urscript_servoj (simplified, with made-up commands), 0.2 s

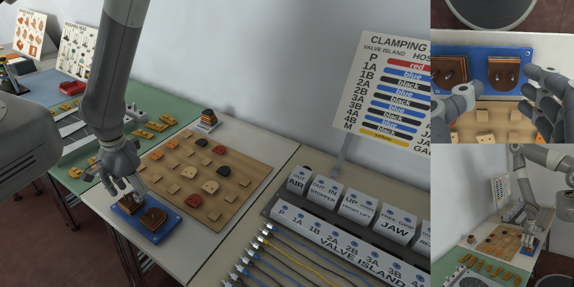R joints 18 59 14 144 31 -31 -102, 321 1 886, 6 1 -100, 20 98 3, 53, tips 0 -39 175, 30 37 178, 0 37 178, -30 36 178. Torso joints 981. Base. Camera -42 -445 1451, 72 35 -60, 44 -90 1
servoj([0.3144, 1.0283, 0.2406, 2.5081, 0.5416, -0.5485, -1.7861])
rq_move(167)
set_thumb([0.000, -0.039, 0.175])
set_index([0.030, 0.037, 0.178])
set_middle([0.000, 0.037, 0.178])
set_ring([-0.030, 0.036, 0.178])
set_torso([0.981])
set_base([0.000, 0.000, 0.0000])

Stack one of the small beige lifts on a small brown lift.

servoj([0.3217, 0.9486, 0.1905, 2.4560, 0.5184, -0.3788, -1.8882])
set_thumb([0.000, -0.039, 0.176])
set_ring([-0.030, 0.037, 0.178])
